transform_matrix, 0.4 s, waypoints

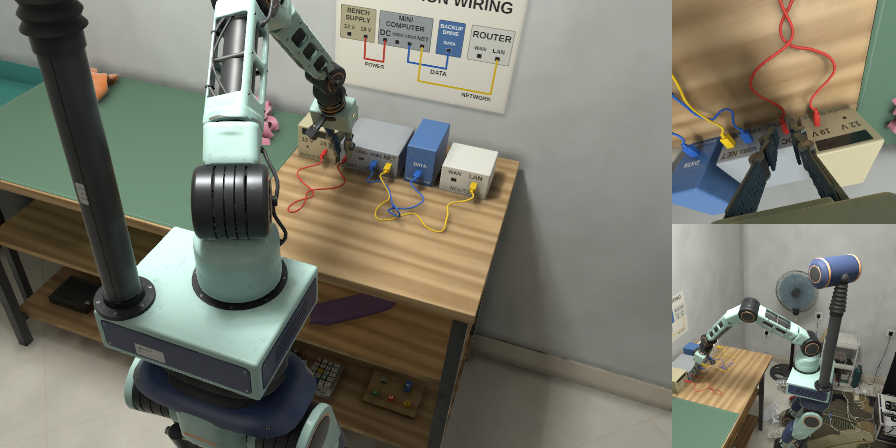R 687 70 78, 42 -1 -91, 1 100 -1, 21. Base. Camera -594 -387 917, 74 27 -62, 36 -93 2
matrix: -0.907 0.008 0.421 0.687 0.002 1.000 -0.014 0.070 -0.421 -0.012 -0.907 0.078; gripper: 0.021
base: 0.000 0.000 0.000

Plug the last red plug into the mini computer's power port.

matrix: -0.907 0.007 0.421 0.637 0.001 1.000 -0.015 0.071 -0.421 -0.013 -0.907 0.147; gripper: 0.048
